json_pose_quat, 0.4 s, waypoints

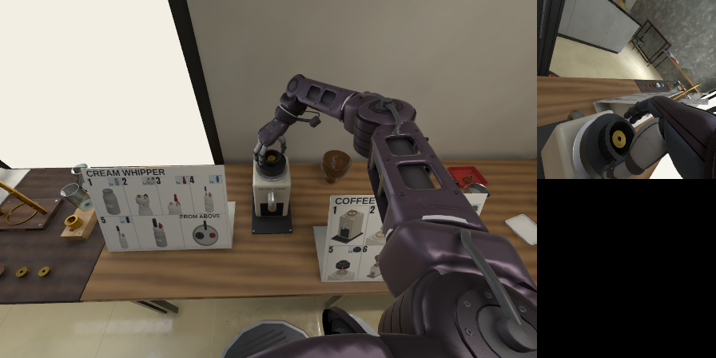R 559 -216 271, 0 0 -100, -18 98 0, 70, tips 13 -2 104, 20 81 106, 5 81 105, -8 34 56, -18 33 50. Base. Head -22 51. Camera 122 -31 749, 58 -23 -78, -37 -93 0
{"arm": {"position": [0.559, -0.216, 0.271], "rotation": [0.001, -0.090, 0.996, 0.002], "gripper": 0.070, "thumb": [0.013, -0.002, 0.104], "index": [0.020, 0.081, 0.106], "middle": [0.005, 0.081, 0.105], "ring": [-0.008, 0.034, 0.056], "little": [-0.018, 0.033, 0.050]}, "base": [0.000, 0.000, 0.000], "head": [-0.381, 0.894]}

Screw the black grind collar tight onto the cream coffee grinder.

{"arm": {"position": [0.559, -0.216, 0.270], "rotation": [-0.002, -0.089, 0.996, 0.002], "gripper": 0.055, "thumb": [0.013, 0.007, 0.104], "index": [0.019, 0.074, 0.106], "middle": [0.005, 0.073, 0.105]}, "head": [-0.373, 0.893]}
